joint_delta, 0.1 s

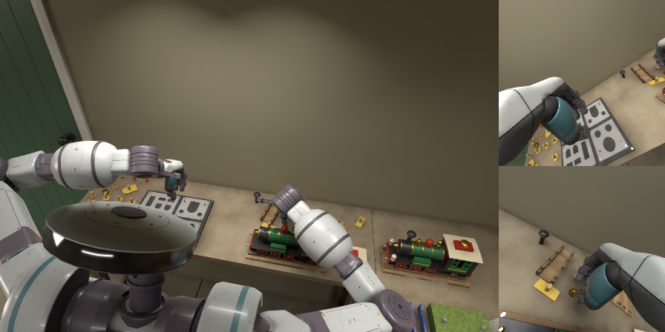R joints 72 51 -48 116 35 -86 59, 728 -247 62, 0 0 -100, 98 -18 0, 19, tips 21 38 153, 34 78 155, 9 78 154. L joints 125 57 -87 135 64 -86 77, 599 150 256, 0 0 -100, -100 1 0, 26, tips 21 -34 153, 34 -81 155, 9 -81 154. Torso joints 443. Base. Camera -212 -284 1115, 75 15 -64, 21 -98 1

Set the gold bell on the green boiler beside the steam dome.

R491501486494488518508499t500500500i500500500m500499500 L500500500500500500500499t500500500i500499500m500500500 B500500500
